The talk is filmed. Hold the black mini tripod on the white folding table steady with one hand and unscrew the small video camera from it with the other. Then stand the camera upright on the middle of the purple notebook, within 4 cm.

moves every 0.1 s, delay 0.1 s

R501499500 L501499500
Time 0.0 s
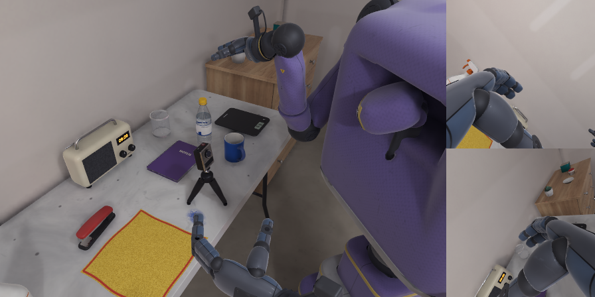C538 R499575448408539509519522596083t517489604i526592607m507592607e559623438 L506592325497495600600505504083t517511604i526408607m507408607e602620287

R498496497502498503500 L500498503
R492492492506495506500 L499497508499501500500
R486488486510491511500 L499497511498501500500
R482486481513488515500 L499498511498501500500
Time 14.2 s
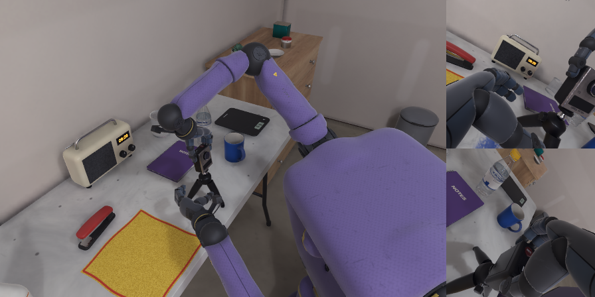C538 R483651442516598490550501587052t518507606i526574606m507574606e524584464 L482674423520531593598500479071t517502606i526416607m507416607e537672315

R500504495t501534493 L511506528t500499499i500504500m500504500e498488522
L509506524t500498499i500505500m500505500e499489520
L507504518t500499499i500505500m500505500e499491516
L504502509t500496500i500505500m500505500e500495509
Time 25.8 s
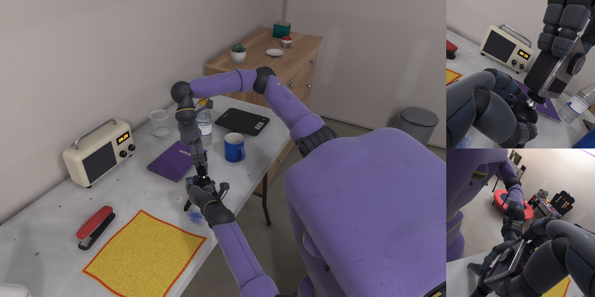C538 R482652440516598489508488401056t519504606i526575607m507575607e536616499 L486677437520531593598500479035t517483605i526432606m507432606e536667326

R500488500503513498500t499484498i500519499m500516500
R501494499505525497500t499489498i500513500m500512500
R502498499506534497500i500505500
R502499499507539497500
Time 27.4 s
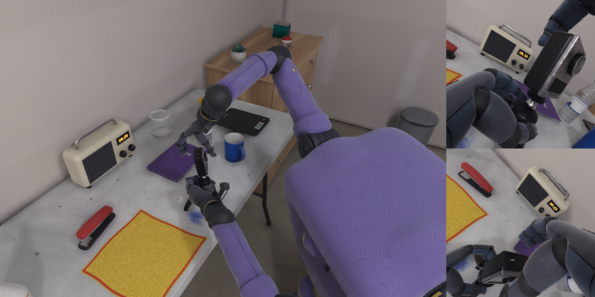C538 R482648440517598490414520548083t517488604i526592607m507592607e544593491 L486677437521531593598500478035t517483605i526432606m507432606e536667326

R500498499509554495500t500505502i500495500m500495500e463486461
R500498500509554495500e464495464
R501498500507538497500t500505501i500496500m500496500
R501498499503516499500t500504501i500496500m500496500
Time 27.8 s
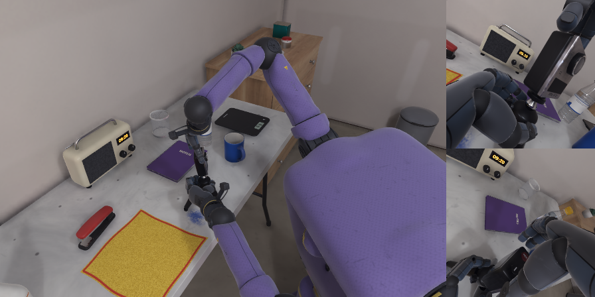C538 R481648440517598490478514596080t517492605i526588607m507588607e532584473 L486677437521531593598500478035t517483605i526432606m507432606e536667326

Rt500506501i500496500m500498500
Rt500500499i500499500
Rt500505501i500496500m500498500
Rt500498500i500499500m500499500
Rt500499500
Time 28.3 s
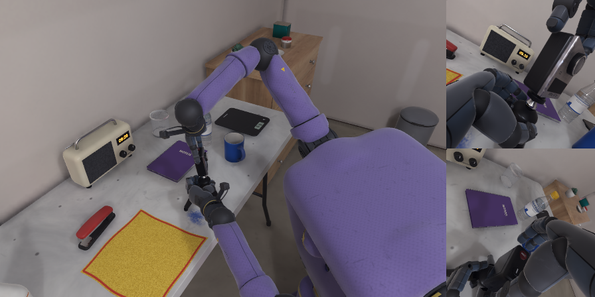C538 R481648440517598490492511599071t517498606i526585607m507585607e530583470 L486677437521531593598500478035t517483605i526432606m507432606e536667326

R501498500
hold
hold
R503505499500502500500t500501500i500498500m500498500
R505511499501503500500t500503500i500496500m500496500
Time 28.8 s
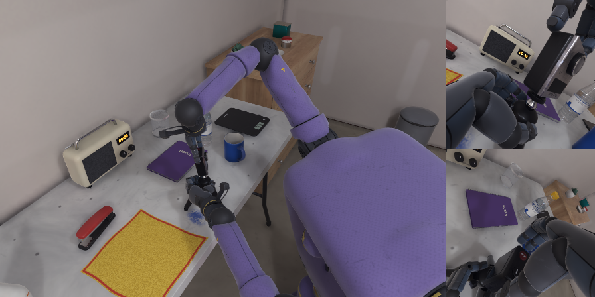C538 R481648440517598490492512599071t517497606i526584607m507584607e530583470 L486677437521531593598500478035t517483605i526432606m507432606e536667326

R505510499t500503500e493505500
R503504499t500503500i500496500m500496500e494507503
R502501499t500503500i500496500m500496500
Ri500496500m500496500
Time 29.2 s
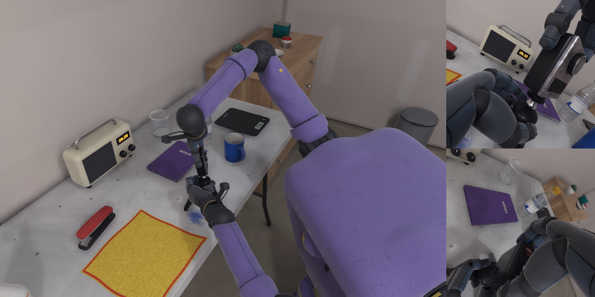C538 R482652440516598490494511599063t517500606i526579607m507579607e529584471 L486677437521531593598500478035t517483605i526432606m507432606e536667326

Rt500502500i500496500m500496500
Rt500502500i500495500m500495500
Rt500502500i500501500m500501500
R501498499499498501500i500501500m500501500
R501498499497486502500t500502500
R502499499495472503500
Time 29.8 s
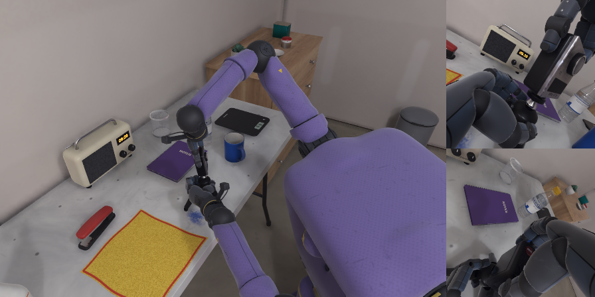C538 R482652440516598490493511599058t517504606i526577607m507577607e529585471 L486677437521531593598500478035t517483605i526432606m507432606e536667326

R502499500493458504500t500502500
R501499500492450505500
R501499500491447505500t500498500
R501499499491446505500t500511500i500491499m500495500e520556547
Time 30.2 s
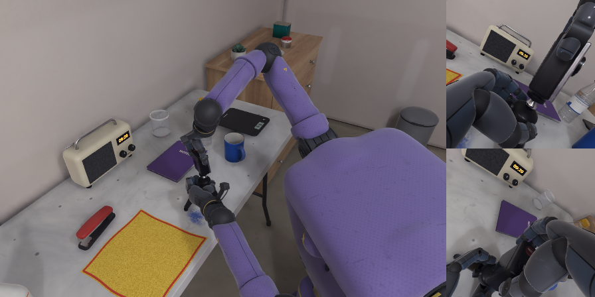C538 R482652440516598490440518578057t517505606i526577607m507577607e536592485 L486677437521531593598500478035t517483605i526432606m507432606e536667326

R501499499492448505500t501525497i500482497m500490499
R501499500493451505500t502534494i500476495m500487498
R501499500493453505500
R501499500493454504500t503534492i500476494m500487498
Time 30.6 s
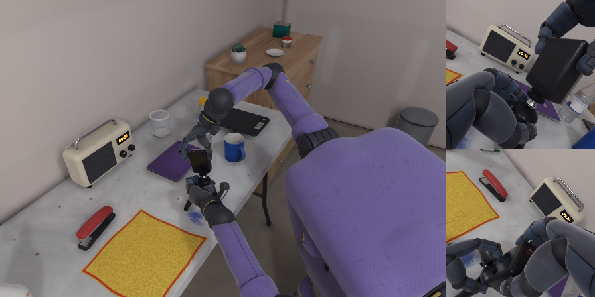C538 R482652440516598490402518511052t516507606i526575607m507575607e543617503 L486677437521531593598500478035t517483605i526432606m507432606e536667326

R500499500493455504500
R500499500493456504500 Li500524491m501512498
R500499500493457504500
R500500500493459504500
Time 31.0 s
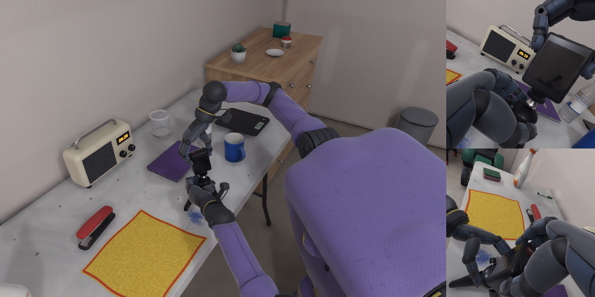C538 R482652440516598490416508446052t517507606i526574606m507574606e544634506 L486677437521531593598500478035t517483605i526432606m507432606e536667326

R500500500493459503500
R500500500494459503500e489466492
R500500500494459504500
R500500500493458503500
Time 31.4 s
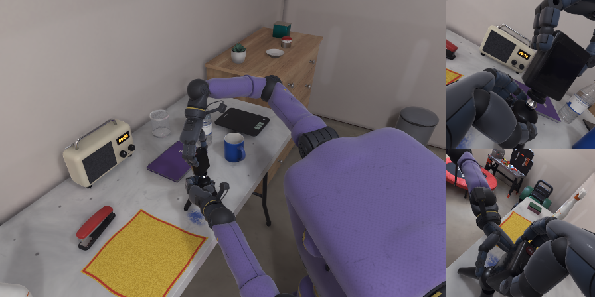C538 R482652440516598490462497407052t517507606i526574606m507574606e542626504 L486677437520531593598500479035t517483605i526432606m507432606e536667326

R500499499495466502500
R500497499498482501500
R500496499
R500496499
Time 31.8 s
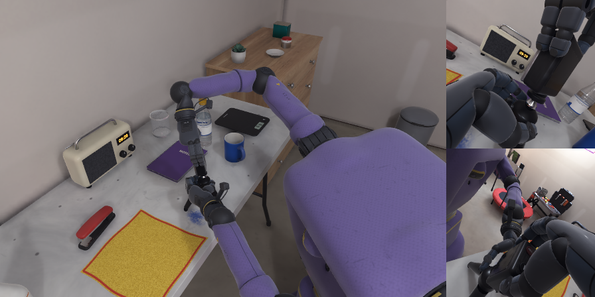C538 R482652440516598490508488401052t518507606i526574606m507574606e535616498 L486677437520530593598500479035t517483605i526432606m507432606e536667326

L503501499
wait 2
R501497499t501519498i500487498m500493499
R501498499t500502500i500499500m500499500
R502497499t500498500i500502500m500502500
R502495499t500496500i500504500m500504500
R501490500t500490499i500508500m500508500
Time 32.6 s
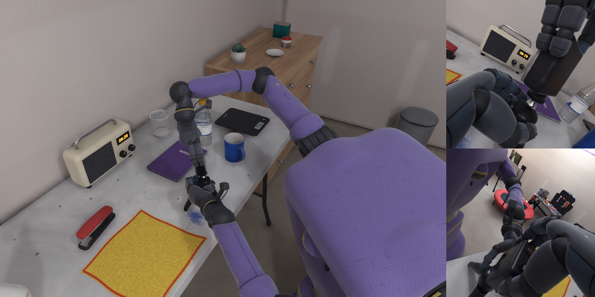C538 R482652440516598490509488401055t518505606i526576606m507576606e535616498 L486677437520531593598500479035t517483605i526432606m507432606e536667326

R500485500501502500500t500482497i500518499m500514500
R500489500502513499500t499486498i500514500m500513500
R501495499504526497500t499492499i500508500
R502498499506534496500
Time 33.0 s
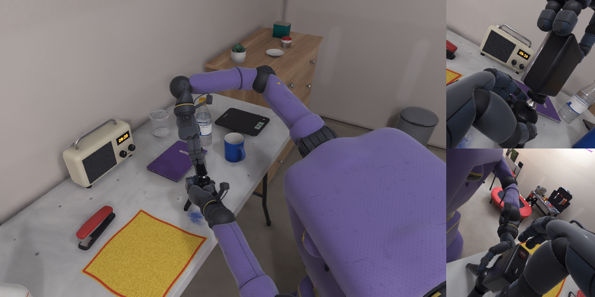C538 R481648441516598490500490401083t517490604i526590606m507590606e537616499 L486677437521531593598500478035t517483605i526432606m507432606e536667326

R502498498507538497500
R502498498507540497500t500501500
R502498498506541496500
R501498499506541496500
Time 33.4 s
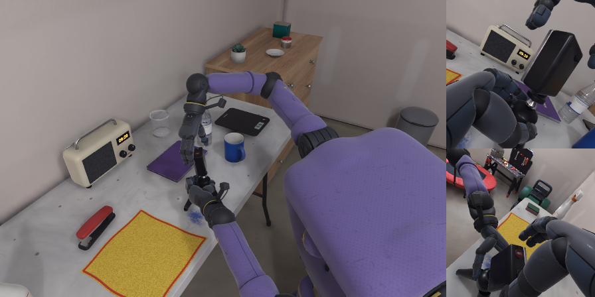C538 R481648440516598490448500414083t517488604i526592606m507592606e544625504 L486677437521531593598500478035t517483605i526432606m507432606e536667326

R501498499507542496500
R501498499507544496500e500486498
R501498499507545496500
R501499499507546496500
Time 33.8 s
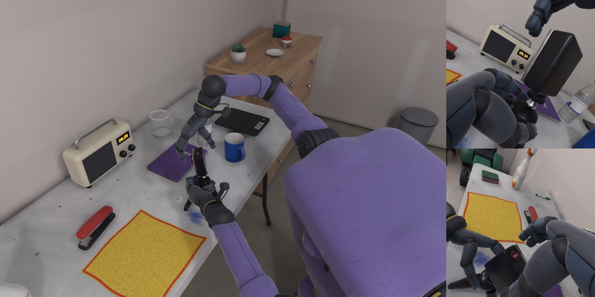C538 R481648440516598490408511462083t517489604i526592606m507592606e545626505 L486677437521531593598500478035t517483605i526432606m507432606e536667326

R501498499508548495500
R501498499508550495500
R501499499508551496500
R500499500508553496500
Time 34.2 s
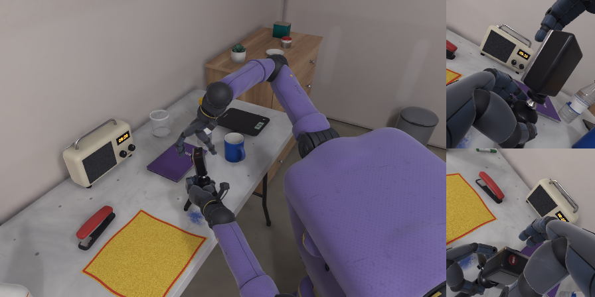C538 R481648440517598490407519532083t517489604i526592606m507592606e544602497 L486677437521531593598500478035t517483605i526432606m507432606e536667326

R499498500508554495500t500506502i500496500m500496500
R499498500509554495500t500507502i500495500m500495500e468477455
R500498500509553496500i500495500m500495500
R501498500506536497500i500495500m500495500
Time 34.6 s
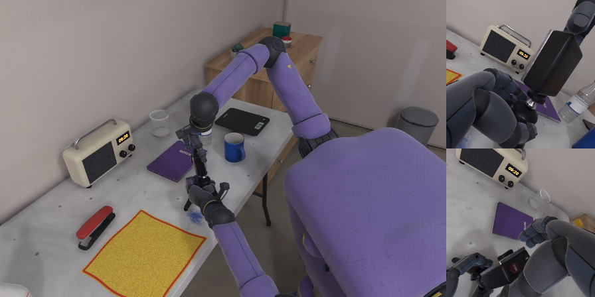C538 R481648440517598490461516591081t517493605i526589606m507589606e535584476 L486677437521531593598500478035t517483605i526432606m507432606e536667326

R501497499503514499500t500506501m500498500
Rt500501500m500497500
Rt500505501i500496501
R501499499t500501499i500496500m500496500e496504502
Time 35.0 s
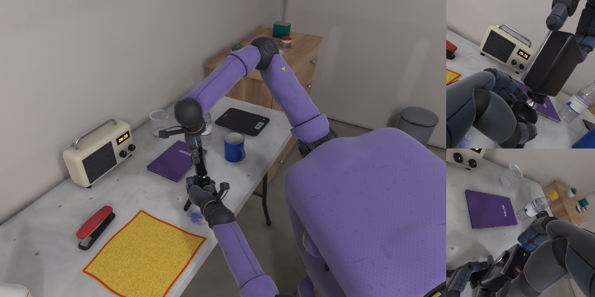C538 R481648440516598490492511599071t517498606i526585606m507585606e530582469 L486677437521531593598500478035t517483605i526432606m507432606e536667326

R502504499500502500500t500503499i500495500m500495500e493509504
R503511500500505500500t500502499i500495500m500495500e489513505
R503511500t500504500i500495500m500495500e490511503
R503506499500501500500t500506500i500495500m500495500e494505500
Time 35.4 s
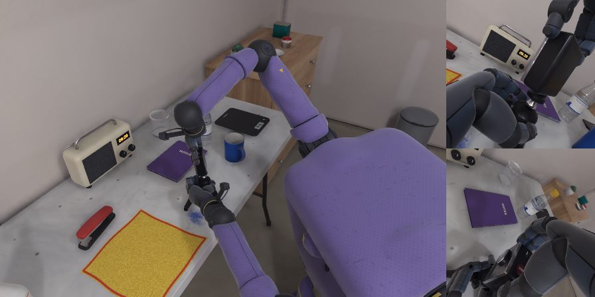C538 R481650440516598490495511599063t517501605i526580607m507580607e528585471 L486677437521530593598500478035t517483605i526432606m507432606e536667326

Rt500506500i500495500m500495500e496502498
Rt500505500i500499500m500499500
Ri500498500m500499500
Rt501516500i500488499m500494500
Rt502528496i500479497m500488499
Rt502534493i500475494m500486498
R501499499499492501500
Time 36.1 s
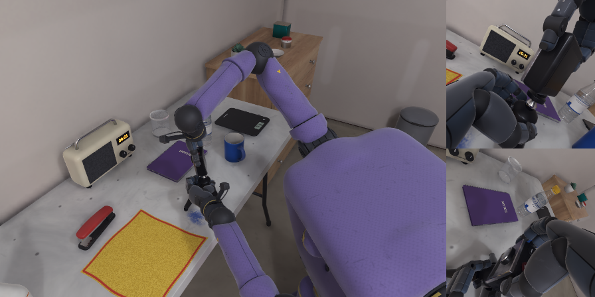C538 R481652440516598490496511599053t517507606i526575607m507575607e527586471 L486677437521531593598500478035t517483605i526432606m507432606e536667326

R501499499497482502500t502534492i500475494m500485498
R502499499494469503500m500486498
R502499498493457504500t503534492
R503499498492450505500
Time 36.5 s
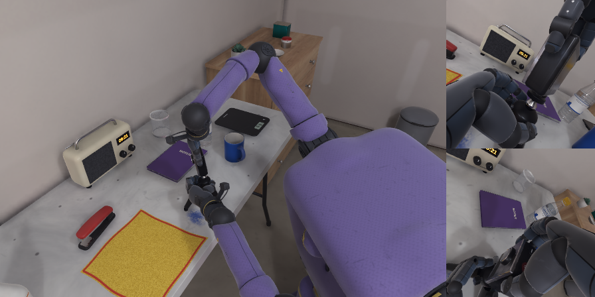C538 R481652439516598489471515594052t516508606i526575607m507575607e531588477 L486677437521531593598500478035t517483605i526432606m507432606e536667326

R503499498492449505500e520542545
R503499498492449505500
R503499499492450505500
R503499499492452504500
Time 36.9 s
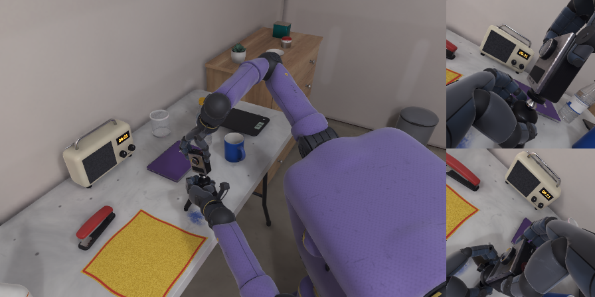C538 R482652439516598490413519546052t517508606i526575607m507575607e539605496 L487677437521531593598500478035t517483605i526432606m507432606e536667326

R503500499493453504500
R503500499493454504500
R503500500493454504500
R503500501493455504500
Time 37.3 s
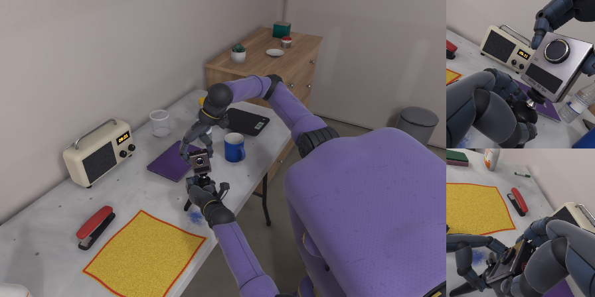C538 R483652439517598490404514477052t516508606i526575607m507575607e544628505 L487677437521531593598500478035t517483605i526432606m507432606e536667326

R503501501493457504500
R503501500493458503500
R502501501493458503500
R502501501493458503500
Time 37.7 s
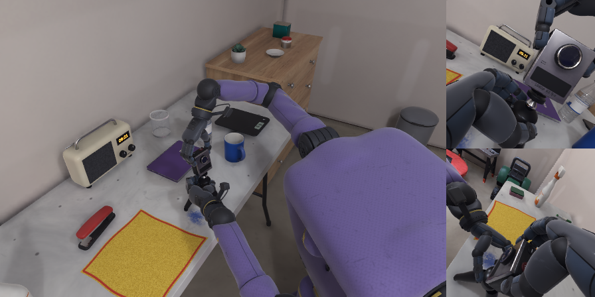C538 R483652440516598490437502422052t516508606i526575607m507575607e544633505 L487677437521531593598500478035t517483605i526432606m507432606e536667326

R502500501494463503500
R501498501497479502500
R501495500
hold
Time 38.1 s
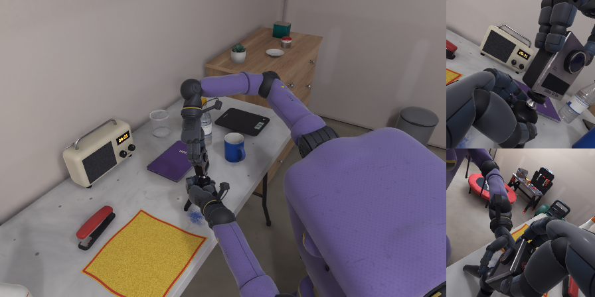C538 R483651440516598489481492402052t517508606i526575606m507575606e541622503 L487677437521531593598500478035t517483605i526432606m507432606e536667326

hold
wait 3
R502498500
hold
hold
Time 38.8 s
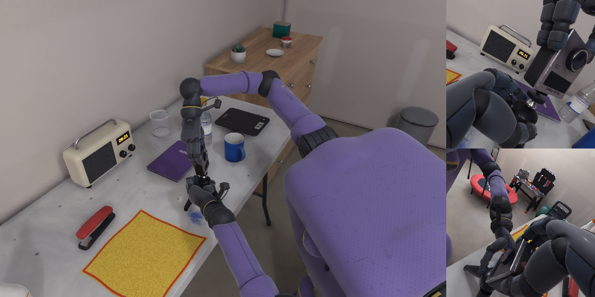C538 R483651440516598490482493402052t517508606i526575606m507575606e541621502 L487677437521531593598500478035t517483605i526432606m507432606e536667326

R498489504
R495481509501501500500
R492482514502506500500
R491488518503512500500 Lt498477493i500519493m501509499
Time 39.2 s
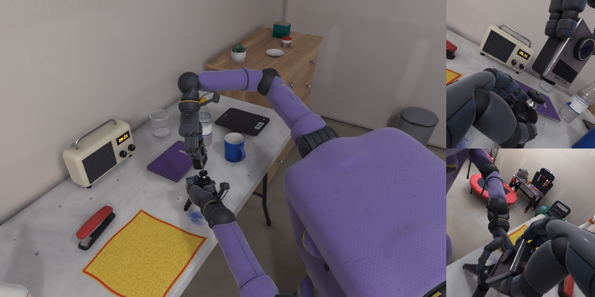C538 R481646443516598490480494402052t517508606i526575606m507575606e540619502 L487677437521531593598500478035t517483605i526432606m507432606e536667326

R489493523503515500500 L502500499t498492499i500507499m500503500
R488495525504517501500e504511504 L502498499t500501500i500499500m500499500
R488497527504518501500e503512504 Lt500503500i500497500m500497500
R488499527504518501500 Lt500504500i500495500m500495500
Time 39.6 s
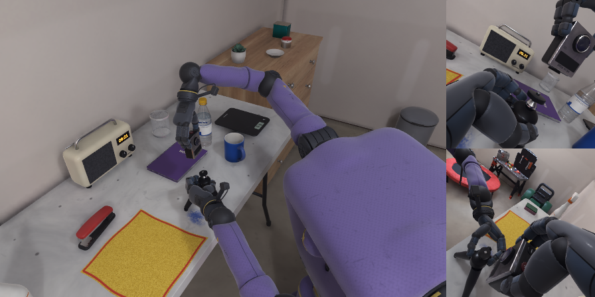C538 R475644453514599491458498409052t517508606i526575606m507575606e542622503 L486677437521531593598500478039t518485605i526431606m507431606e536667326

R488499526504518502500 Lt499519500i500485500m500483500
R488500526504518502500 L502498497t499525499i500481500m500479500
R488500527504518501500 L499494489t499518499i500487500m500486500
R488500527504517501500 L497490480t500507499m500495500
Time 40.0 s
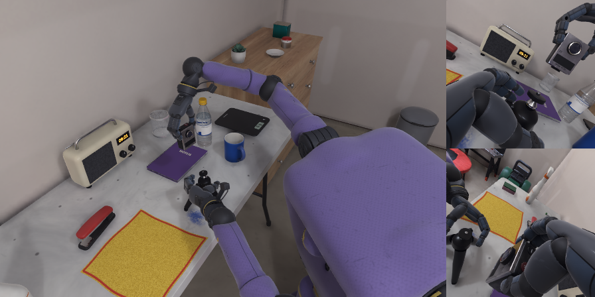C538 R469645465510599493435501424052t517508606i526575606m507575606e544627505 L487677436521531593598500478076t517505606i526414607m507414607e536667325

R488501526503518502500 L497485471e490488471
R489503526503518502500 L499481467e489483465
R490507525503518502500 L501475467e491482465
R490511523503518502500 L504471469e492477466
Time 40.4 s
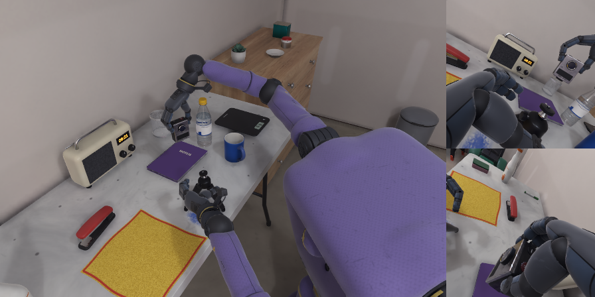C538 R463647477507600495417503444052t517508606i526575606m507575606e544630505 L485671424520531593598500479080t517508605i526412607m507412607e533663313

R491516519503518502500 L506472473e494477471
R493521516503518502500 L507474478e496481477
R496524512503517503500 L507479485e497483483
R498527509502517503500 L505483489e498485488
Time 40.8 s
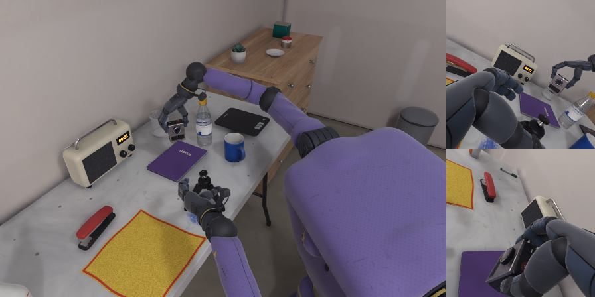C538 R458655486503600498405502469052t517508606i526575606m507575606e545638506 L487660413520531593598500479080t517508605i526412607m507412607e531656300

R499528506502516502500 L504490493e499491494
R499529505502514502500
R499531504501508501500
R499532504
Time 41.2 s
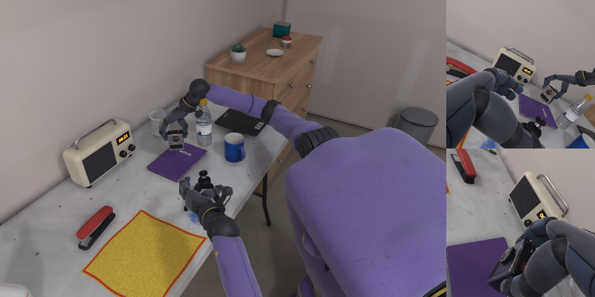C538 R456669489500600500400500491052t517508606i526575606m507575606e547651505 L488656411521531593598500478080t517508605i526412607m507412607e531652297

R500529503
R501524502
R501517501
R501511500
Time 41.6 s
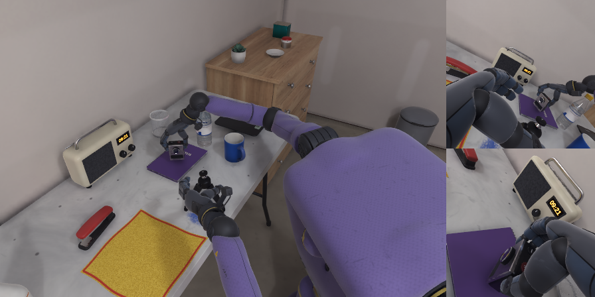C538 R456681490500600500400500492052t517508606i526575606m507575606e549658504 L488657411521531593598500478080t517508605i526412607m507412607e531652297

hold
R502500499
hold
R502501499500500500500
hold
Rt502526496i500481497m500489499
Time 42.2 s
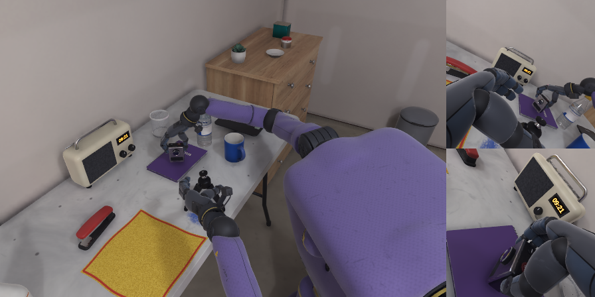C538 R456683490500600500400500492052t517508606i526575606m507575606e549660504 L488657411521531593598500478080t517508605i526412607m507412607e531652297

R502499500t500509500i500493500m500496500
R502498500t500499500i500501500m500501500
Rt500497500i500503500m500503500
Rt500496500i500505500m500505500
R501498499t500483498i500517500m500514500
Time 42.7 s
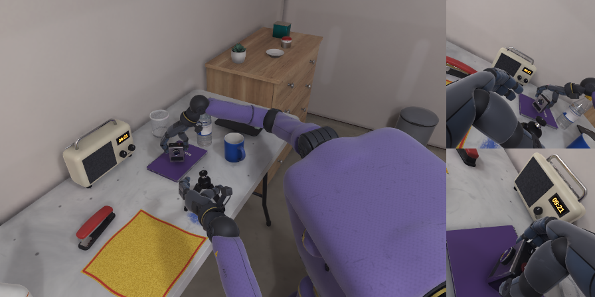C538 R456683490500600500400500492057t517504606i526577607m507577607e549660504 L488657411521531593598500478080t517508605i526412607m507412607e531652297

R501496499i500515500m500515500
R502485499t500490499i500508500m500508500
R502472499
R503462499
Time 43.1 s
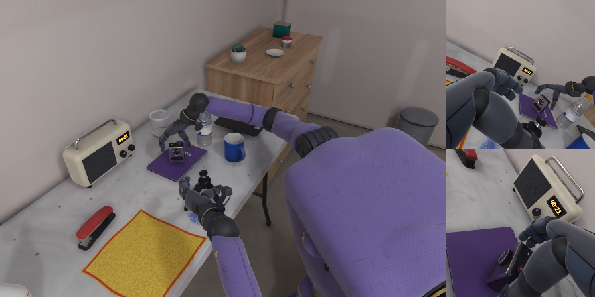C538 R456679490500600500400500492083t517489604i526591607m507591607e549659504 L488657411521531593598500478080t517508605i526412607m507412607e531652297

R505456498500500501500
R511452494502500505500
R519452491504500509500t500501500
R528457487505500511500
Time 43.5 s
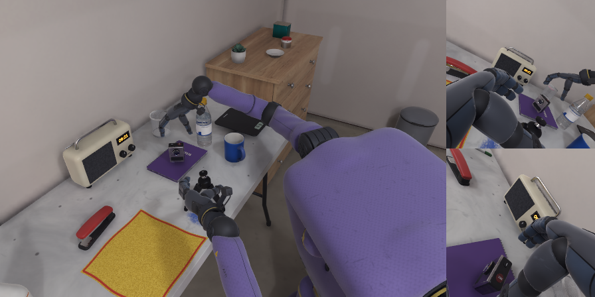C538 R459661489495600502400495491083t517490605i526590607m507590607e547653505 L488657411521531593598500478080t517508605i526412607m507412607e531652297

R532462485505500511500
R532468486505500510500
R528473487504500509500
R523478490503500507500
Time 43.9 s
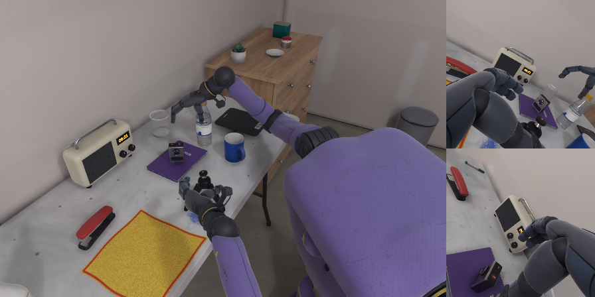C538 R471646484479597509403480491083t517491605i526590607m507590607e550660504 L488657411521531593598500478080t517508605i526412607m507412607e531652297

R517484492502500505500
R510491495
R504496498
hold
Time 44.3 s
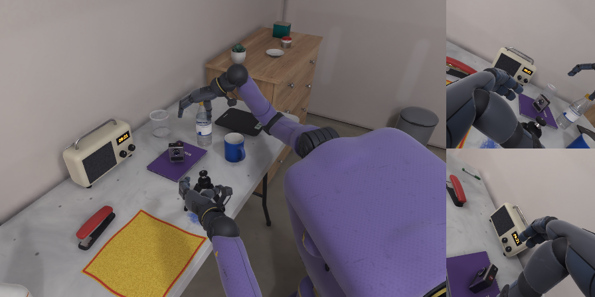C538 R477641481473596511404474490083t517491605i526590607m507590607e550663503 L488657411521531593598500478080t517508605i526412607m507412607e531652297

hold
hold
hold
hold
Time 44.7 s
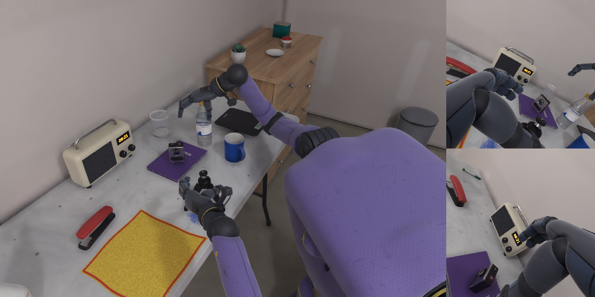C538 R477641481473596511404474490083t517491605i526590607m507590607e550662503 L488657411521531593598500478080t517508605i526412607m507412607e531652297

hold
hold
hold
hold
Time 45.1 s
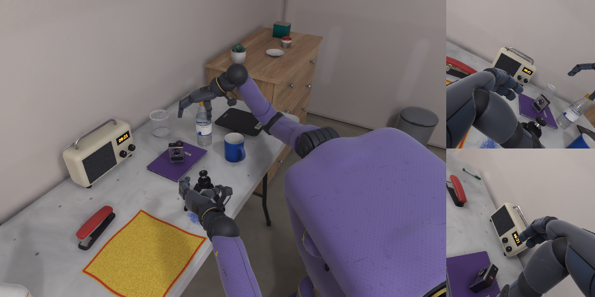C538 R477641481473596511404474490083t517491605i526590607m507590607e550662503 L488657411521531593598500478080t517508605i526412607m507412607e531652297

done
